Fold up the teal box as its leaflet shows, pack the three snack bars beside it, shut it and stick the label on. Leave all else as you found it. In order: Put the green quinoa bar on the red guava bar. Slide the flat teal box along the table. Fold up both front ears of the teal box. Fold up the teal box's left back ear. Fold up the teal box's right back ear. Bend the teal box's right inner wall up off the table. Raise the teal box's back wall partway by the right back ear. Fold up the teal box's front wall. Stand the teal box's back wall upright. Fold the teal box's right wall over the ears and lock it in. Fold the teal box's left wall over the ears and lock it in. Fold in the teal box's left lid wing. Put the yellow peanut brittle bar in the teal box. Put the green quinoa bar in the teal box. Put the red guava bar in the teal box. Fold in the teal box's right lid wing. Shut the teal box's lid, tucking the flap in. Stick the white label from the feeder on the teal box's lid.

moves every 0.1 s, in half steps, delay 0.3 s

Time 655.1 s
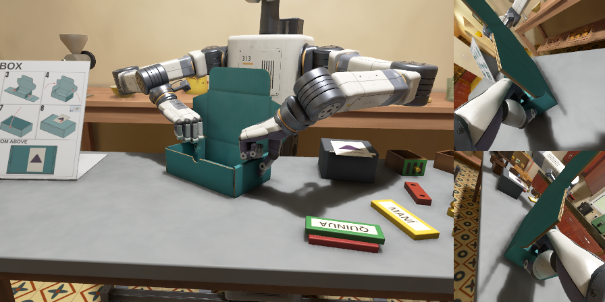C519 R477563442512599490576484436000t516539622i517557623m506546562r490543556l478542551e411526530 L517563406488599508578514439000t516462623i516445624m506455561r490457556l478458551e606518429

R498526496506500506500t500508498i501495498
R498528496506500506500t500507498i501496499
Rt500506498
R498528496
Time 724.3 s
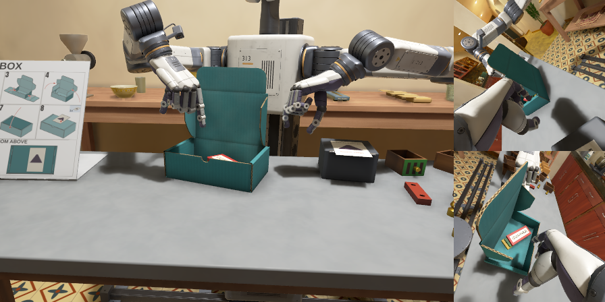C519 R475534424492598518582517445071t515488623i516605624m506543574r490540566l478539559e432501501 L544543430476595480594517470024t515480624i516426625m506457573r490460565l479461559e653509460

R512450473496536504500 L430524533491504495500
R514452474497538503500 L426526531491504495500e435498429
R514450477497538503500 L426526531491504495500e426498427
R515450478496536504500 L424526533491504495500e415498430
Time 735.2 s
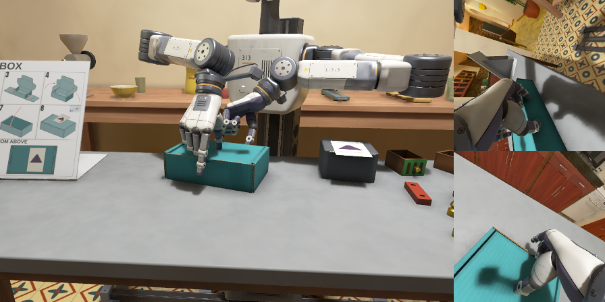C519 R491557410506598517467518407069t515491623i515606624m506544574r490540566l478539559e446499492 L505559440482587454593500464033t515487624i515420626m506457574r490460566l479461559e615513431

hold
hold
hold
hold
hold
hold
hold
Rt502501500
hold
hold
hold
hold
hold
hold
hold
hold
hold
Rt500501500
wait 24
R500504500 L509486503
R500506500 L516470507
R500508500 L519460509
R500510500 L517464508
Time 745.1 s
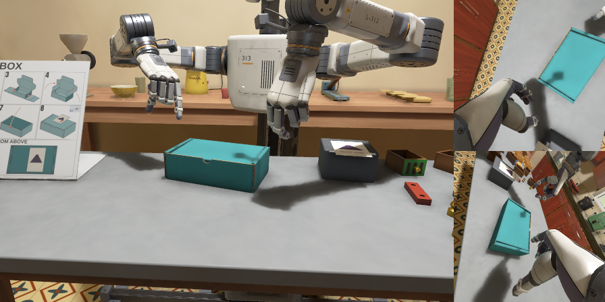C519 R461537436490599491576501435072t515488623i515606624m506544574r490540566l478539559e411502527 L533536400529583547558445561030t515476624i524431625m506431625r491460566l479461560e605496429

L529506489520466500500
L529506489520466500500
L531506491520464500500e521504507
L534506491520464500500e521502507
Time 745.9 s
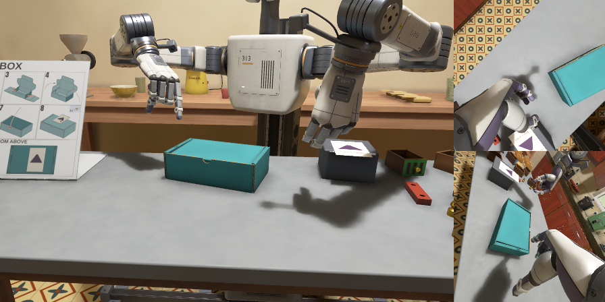C519 R461537436490599491576501435072t515488623i515606624m506544574r490540566l478539559e411502527 L545537397498565576525427563030t515476624i524431625m506431625r491460566l479461560e612499431

L572542497507488498500
L586554497503494500500
L582552498
L551534499
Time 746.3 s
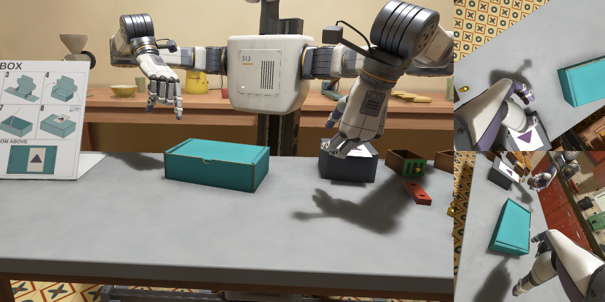C519 R461537436490599491576501435072t515488623i515606624m506544574r490540566l478539559e411502527 L554542396484557580514421559030t515476624i524431625m506431625r491460566l479461560e619502433

hold
hold
hold
hold
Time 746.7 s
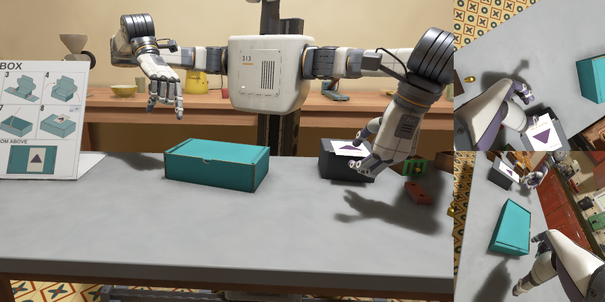C519 R461537436490599491576501435072t515488623i515606624m506544574r490540566l478539559e411502527 L567550396483557581513420559030t515476624i524431625m506431625r491460566l479461560e628506438

hold
hold
hold
L509510517500498500500
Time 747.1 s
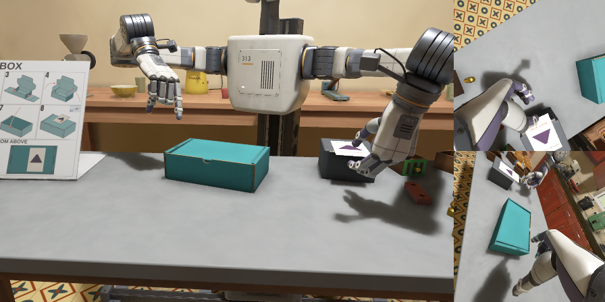C519 R461537436490599491576501435072t515488623i515606624m506544574r490540566l478539559e411502527 L567550396483557581513420559030t515476624i524431625m506431625r491460566l479461560e628506438

L521518533500496500500
L524520542
L518514539500496500500
L511508538e529498522
L508506535e527494523
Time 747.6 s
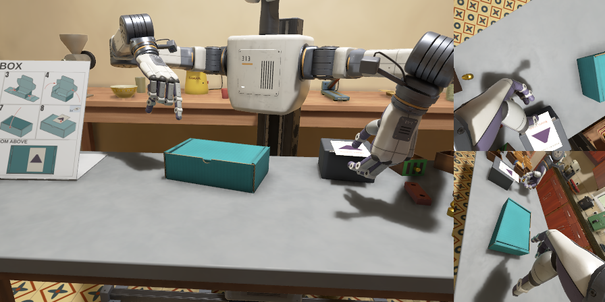C519 R461537436490599491576501435072t515488623i515606624m506544574r490540566l478539559e411502527 L569552400482557580512420559030t515476624i524431625m506431625r491460566l479461560e634508442

L503502523
hold
hold
hold
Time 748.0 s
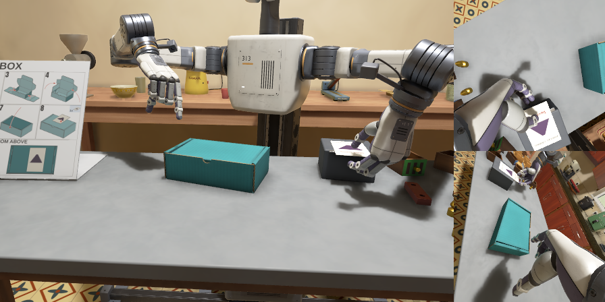C519 R461537436490599491576501435072t515488623i515606624m506544574r490540566l478539559e411502527 L571554407481557580511420559030t515476624i524431625m506431625r491460566l479461560e639507445

hold
Lt500496500i500505500m500505500
hold
Lt500496500i500505500m500505500
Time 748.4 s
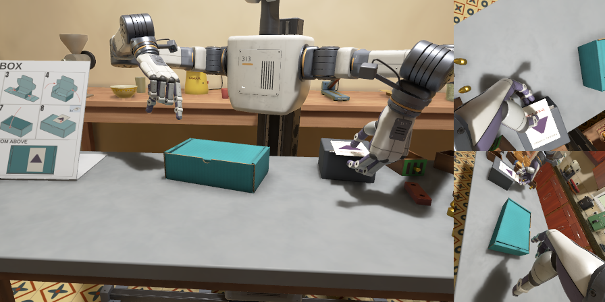C519 R461537436490599491576501435072t515488623i515606624m506544574r490540566l478539559e411502527 L571554408481557580511420559030t515476624i524431625m506431625r491460566l479461560e639507446

Lt500496500i500505500m500505500
Li500505500m500505500
Lt500497500i500506500m500505500
Lt500496500i500506500m500505500
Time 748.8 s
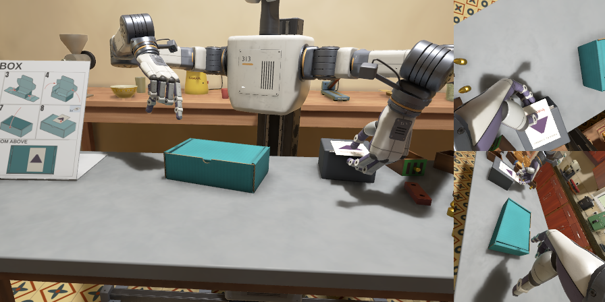C519 R461537436490599491576501435072t515488623i515606624m506544574r490540566l478539559e411502527 L571554408481557580511420559021t515472624i524436625m506436625r491460566l479461560e639507446

Lt500496500i500506500m500505500
Lt500496500i500506500m500506500
Lt500496500i500506500m500506500
Lt500496500
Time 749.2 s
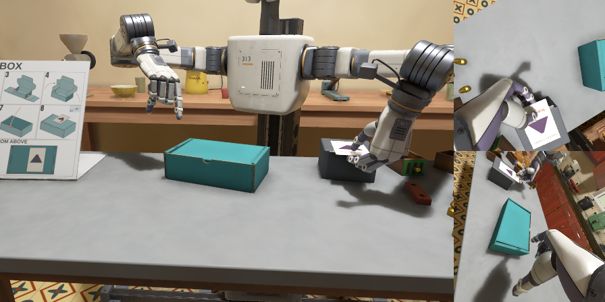C519 R461537436490599491576501435072t515488623i515606624m506544574r490540566l478539559e411502527 L571554408481557580511420559009t515467624i524444626m506443626r491460566l479461560e639507446

Lt500496500
Lt500495498i498505498m500502498
Lt501488496i497508497m500505497r500500497l500500498
Lt501483494i497510496m499507496
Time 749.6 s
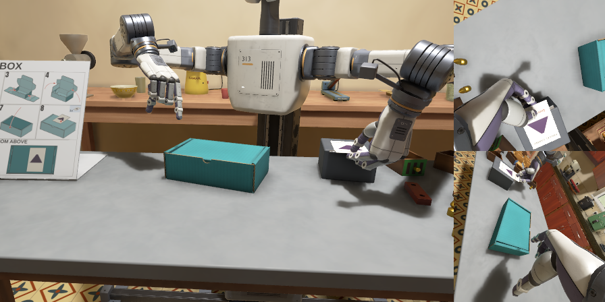C519 R461537436490599491576501435072t515488623i515606624m506544574r490540566l478539559e411502527 L571554408481557580511420559002t515465625i525447626m506448626r491460566l479461560e639507446

Lt502484494l501500497
Lt502483494i498509497r500500497l501499497
Lm500505498
Lt501484494r499500497l500500498
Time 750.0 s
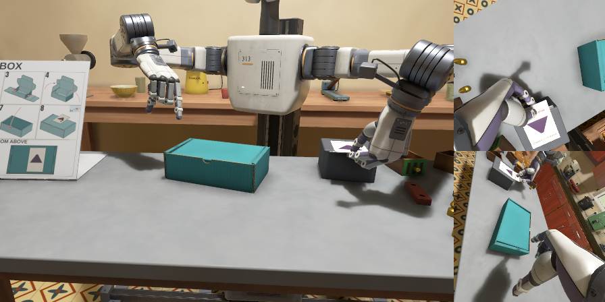C519 R461537436490599491576501435072t515488623i515606624m506544574r490540566l478539559e411502527 L571554408481557580511420559000t515463624i524449626m506452624r491460564l479461558e639507446

Lr499500497l500500498
hold
Lr500499497l500499498
hold
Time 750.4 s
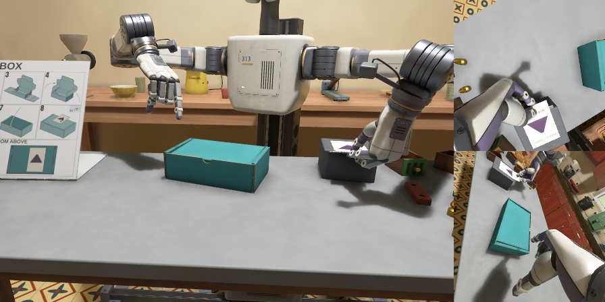C519 R461537436490599491576501435072t515488623i515606624m506544574r490540566l478539559e411502527 L571554408481556580511420559000t515463624i524450626m506452624r490460561l479461555e639507446

hold
Rt500512502i500483502 L501478501r500499499l500499499
L501452501
Rt500512501i500485501 L501424499
Rt500510500i500490500 L499410499t501488496i499502499m499503498r500499499l500499499
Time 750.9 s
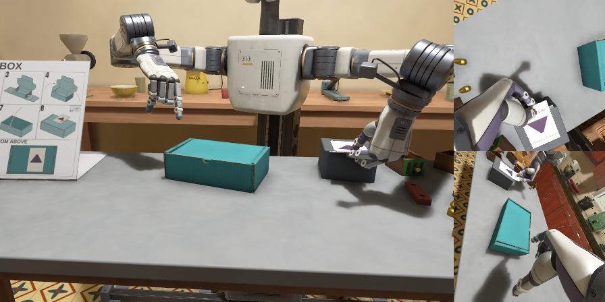C519 R461537436490599491576501435072t515488623i515605624m506544574r490540566l478539559e411502527 L571553408481556580511420559000t515463624i524450626m506452624r490459557l479460552e639507446

R501500501t500509500i500489500 L486408503499502501500
R503500503t500510500i500489500 L469416506499504501500
R507500507t500510500i500489500 L439442511496504502500t502488496m500504498r499499499
R510500510t500509500i500495500 L413470516492506503500
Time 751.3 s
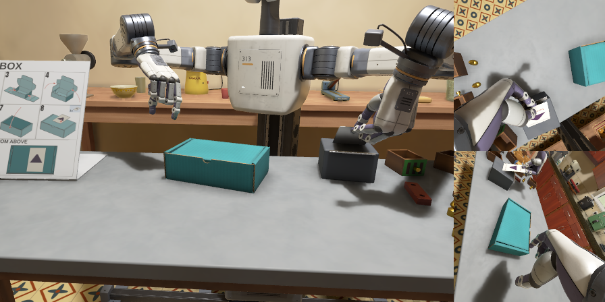C519 R461537436490599491576501435046t515504625i515585626m506544574r490540566l478539559e411502527 L571538408481557580511420560000t514463624i523452625m506451624r490458557l478458551e639504445

R512500511t500509500i500495500 L394490521489508503500e455484471
R510500512t500509500 L389498521489508503500e447482469
R513500512t500503499i500492499 L385500523489506503500e440482468
R513502512t501515496i502481495m500500497r500500498l501500498 L385500523489506503500m499505497e436486469
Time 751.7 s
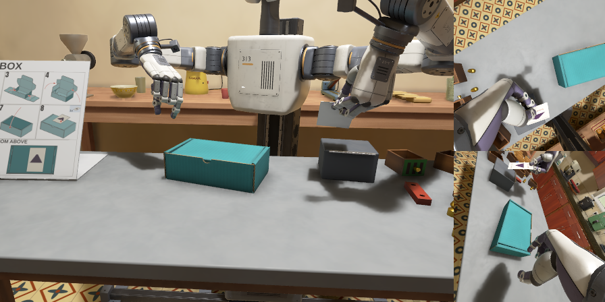C519 R463537437490599491576501435029t515515625i516574626m506544574r490540566l478539559e411502527 L558528410483560578515423563000t514463624i523452625m506451624r490457556l478458551e633501441

R513500512t499502500i499500500m500499500r499500500l501500500 L385498523487508505500i500501500e431488471
R513500512m500500501r500500501l500500501 L385500523487508505500e424486472
R513500512r500500501 L386500524489506503500e423486476
R513500512t500498500 L389500524490506504500t502487496e417484479
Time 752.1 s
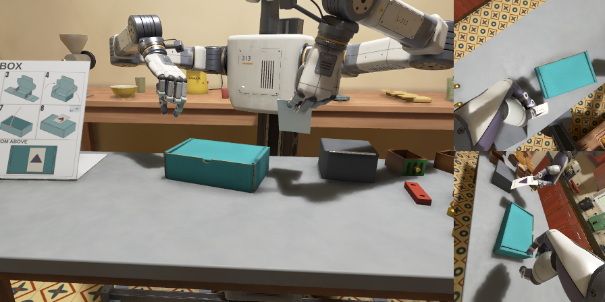C519 R465537440490599491576501435011t516526623i517561623m506544573r490540565l479539558e410502528 L534528415485566574520429568000t514463624i523452625m506451624r489457556l478458551e620497435

R513500512i500501500 L397502518490506504500t502488496m500504498
R510500510 L411508512490506504500
R507500507 L439522503
L467534491
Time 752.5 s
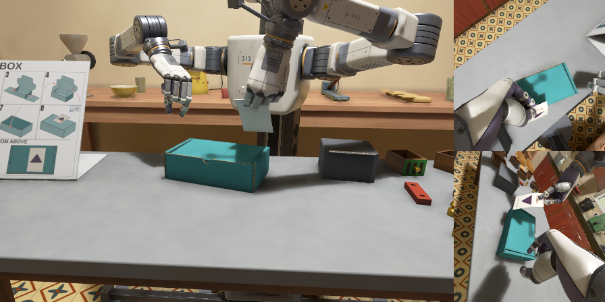C519 R468537442490599491576501435019t515523624i515570626m506544575r490540566l478539560e410501529 L511528419488571569525435572000t515462624i523451625m505452624r489457556l478458551e604494429

L485540478501500499500
L489538471504500498500m500505497
L488538469507500498500
L488536469507500498500
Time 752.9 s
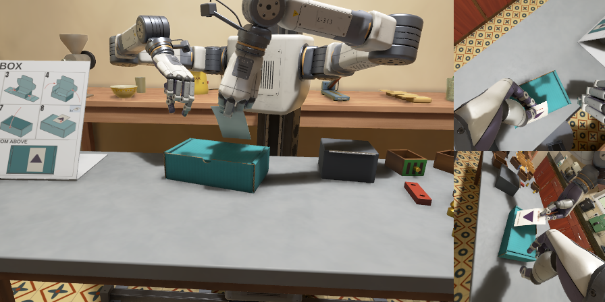C519 R469537444490599491576501435019t515523624i515570626m506544575r490540566l478539560e410501529 L500534418488573567527438573000t515462624i524451625m506451624r489457556l478458551e592496427

L489538471506500497500
L491538472507500496500
L491542478508500497500
L494542480508498497500
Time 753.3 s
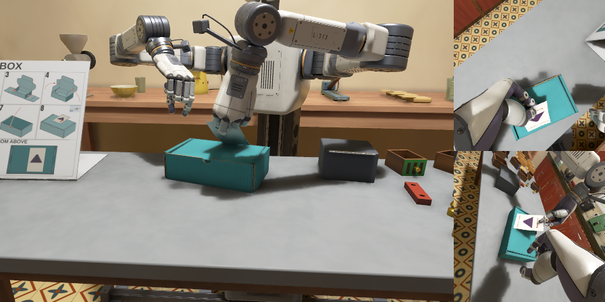C519 R469537444490599491576501435019t515523624i515570626m506544575r490540566l478539560e410501530 L497540413490571570527434570000t515462624i524451625m506452623r489457556l478458551e588499426

L497528489
L498510496503500500500
hold
L500500500500500500500
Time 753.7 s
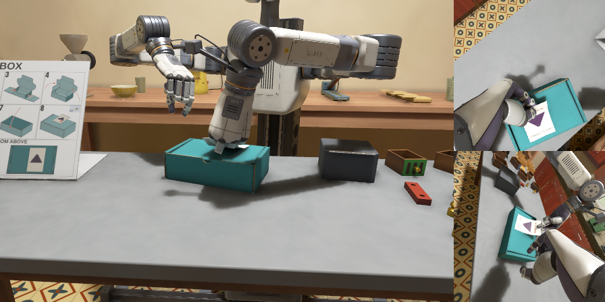C519 R469537444490599491576501435019t515523624i515570626m506544575r490540566l478539560e410501529 L496549408491567574525430567000t515462624i524451625m506452623r489457556l478458551e582504426

L500500500e500492500
hold
hold
hold
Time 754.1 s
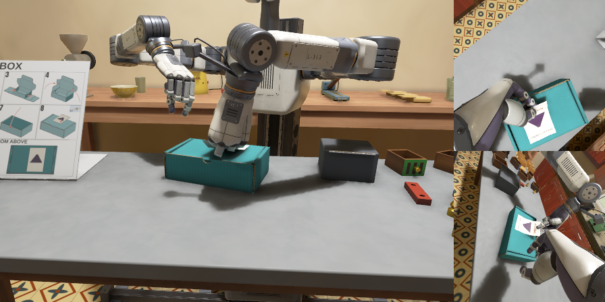C519 R469537444490599491576501435019t515523624i515570626m506544575r490540566l478539560e410501529 L496549408491566574525429566000t515462624i524451625m506452623r489457556l478458551e581504426

L500500500
R506502497
R539512485e515490473 L499500501
R577522471
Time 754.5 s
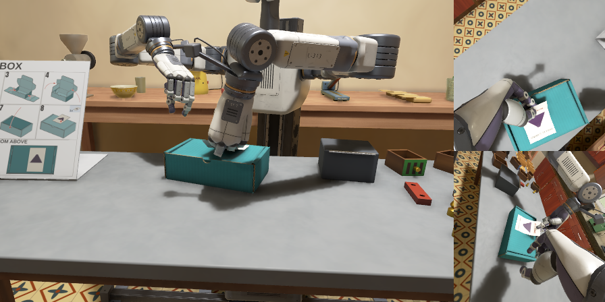C519 R469537444490599491576501435019t515523624i515570626m506544575r490540566l478539560e410501530 L496549408491566574525429566000t515462624i524451625m506452623r489457556l478458551e581503426

R598528464 L500500503
R601528461 L500500503
R597528462499500501500 L499500504
R594532465e558500431 L499500504
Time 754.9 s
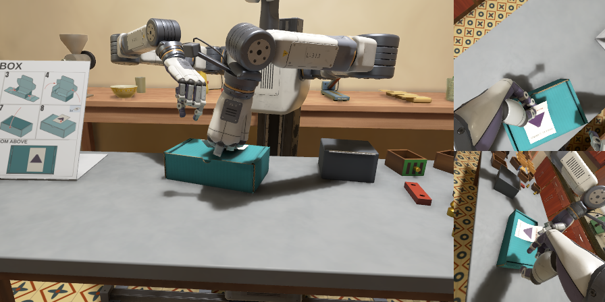C519 R479540440490599491576501435019t515523624i515570626m506544575r490540566l478539560e413500524 L496549409491566574525429566000t515462624i524451625m506452623r489457556l478458551e581504426

R579540473 L500500503
R559546479
R531544488
R508536497
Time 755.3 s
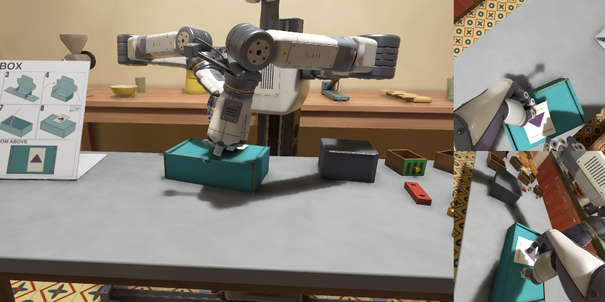C519 R499546432489599491576502435019t515523624i515570626m506544575r490540566l478539560e423501509 L496549409491566574525429566000t515462624i524451625m506452623r489457556l478458551e582504426

R499520501
hold
hold
R497512500i500502500
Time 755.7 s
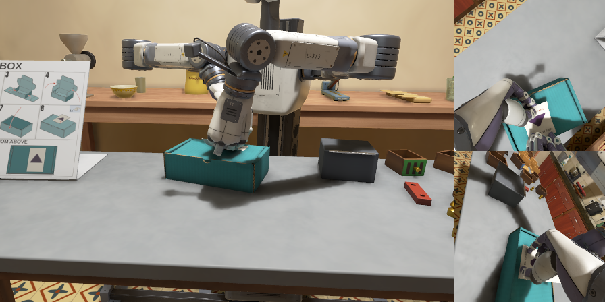C519 R505553430490599490576501435019t515523624i515570625m506544575r490540566l478539560e428504504 L496549410491566574525429566000t515462624i524451625m506451624r489457556l478458551e582504426

hold
Lt501494498i500501499m499503498
Rt501500501 Lt500501500i500499500m500501500
L500500500t500502500i500498500m500498500
